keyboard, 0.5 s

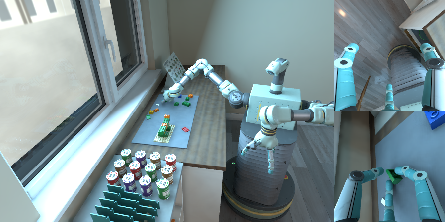R -68 806 1550, -34 60 72, 24 80 -55, 30, tips 0 -23 146, 20 11 146, -20 12 146. L 396 712 713, 0 100 0, -90 0 45, 142, tips 0 82 147, 71 -41 147, -71 -41 147. Base. Camera 841, -4 51 86, 100 7 0

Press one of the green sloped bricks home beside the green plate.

R> r12 s1 z6 middle 0 1 1
